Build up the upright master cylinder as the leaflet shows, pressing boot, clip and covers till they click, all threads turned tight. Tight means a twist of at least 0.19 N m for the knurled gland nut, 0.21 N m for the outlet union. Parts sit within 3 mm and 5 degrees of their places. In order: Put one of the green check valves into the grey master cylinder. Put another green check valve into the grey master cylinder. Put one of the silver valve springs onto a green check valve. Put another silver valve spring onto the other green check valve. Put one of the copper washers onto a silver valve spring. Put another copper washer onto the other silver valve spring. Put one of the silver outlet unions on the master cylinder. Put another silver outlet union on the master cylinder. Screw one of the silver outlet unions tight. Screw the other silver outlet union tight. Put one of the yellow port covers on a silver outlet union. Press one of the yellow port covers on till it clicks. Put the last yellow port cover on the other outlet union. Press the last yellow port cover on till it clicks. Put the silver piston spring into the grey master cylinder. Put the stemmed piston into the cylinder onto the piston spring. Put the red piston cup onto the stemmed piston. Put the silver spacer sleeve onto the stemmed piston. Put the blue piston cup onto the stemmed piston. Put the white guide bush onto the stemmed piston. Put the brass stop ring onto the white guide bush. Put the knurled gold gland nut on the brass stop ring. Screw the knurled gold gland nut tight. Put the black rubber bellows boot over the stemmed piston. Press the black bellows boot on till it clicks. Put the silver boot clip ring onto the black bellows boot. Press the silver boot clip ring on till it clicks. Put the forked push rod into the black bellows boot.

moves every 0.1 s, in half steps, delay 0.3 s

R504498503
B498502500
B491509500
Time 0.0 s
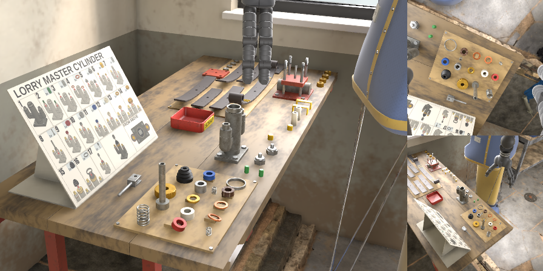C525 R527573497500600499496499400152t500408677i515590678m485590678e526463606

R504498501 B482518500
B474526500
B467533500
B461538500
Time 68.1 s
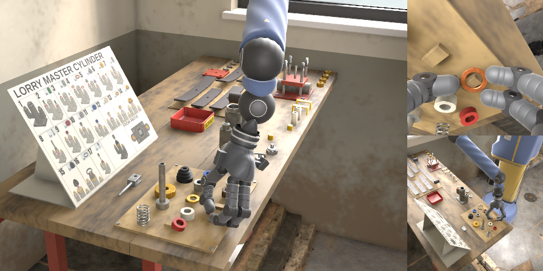C525 R509657481469593480542494409025t500471659i515520660m485516660e548530595

Ri500496501m500495500
Ri500496501m500499500
Rt500506499i500501500
Rt500508498i500500499m500499498
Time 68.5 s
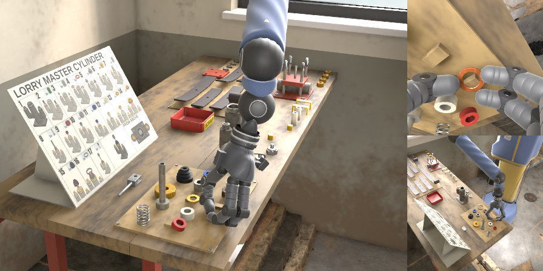C525 R509657481469593480542494409020t500471659i515515659m485511660e548530595

Rm500498498
Ri500498499
R503502496t500504499i500497499
hold
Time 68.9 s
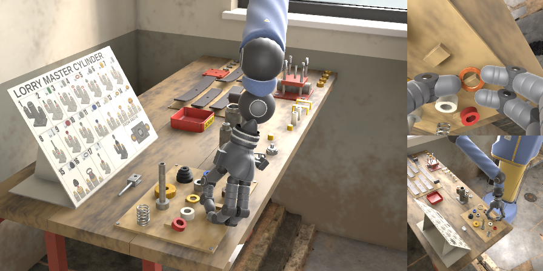C525 R509657481469593480542495409018t500473659i515516660m485511660e548530595

hold
R510482504502496500500
R515462510504492499500
R517446533509486495500m500498500
R517442555513480494500i500498499m500499500e514444539
R516448576513476492500e518444552
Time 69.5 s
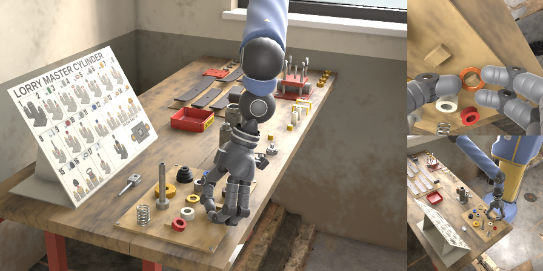C525 R509656482469593481542495410017t500473659i515516660m485511660e548529595

R510456587514474490500t500504498m500498499e521452558
R507464592514472490500e523458560
R507466594516472490500
R509466595514472488500
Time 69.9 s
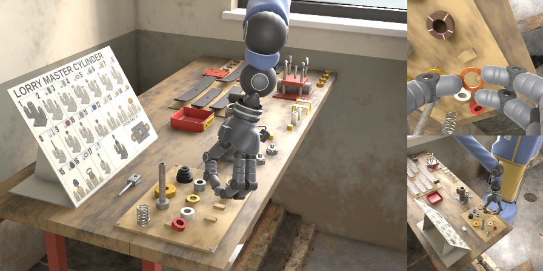C525 R513645493474595484554500416017t500474659i515516660m485511660e551518603

R509466595514472488500
R509464595512472488500e528462551
R509464595512472488500e529460547
R509466593512472488500e529464545
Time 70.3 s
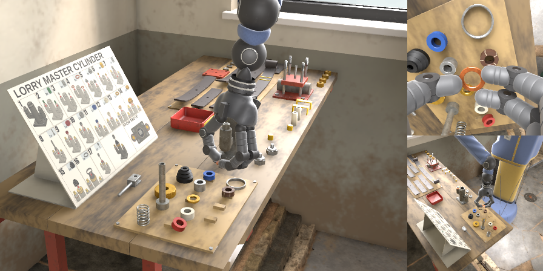C525 R515638513483598489570504429017t500474659i515516660m485511660e557509616

R510468589512474490500e528470541
R509472582510476489500e525474534
R507478570508480489500e520480528
R504490551505486493500
